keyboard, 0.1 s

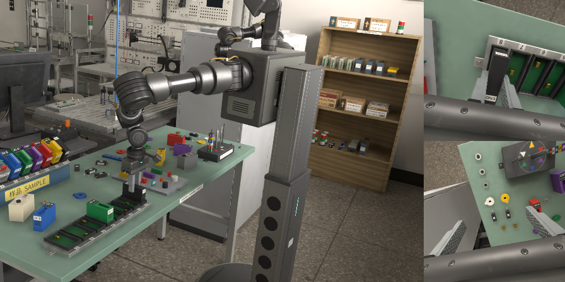R 82 448 2280, 0 100 0, -45 0 -89, 110. L -228 691 1468, -1 100 -1, -46 -1 -89, 23. Base. Camera 761, 3 31 95, 100 -9 0

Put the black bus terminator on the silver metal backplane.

L> f4 x9
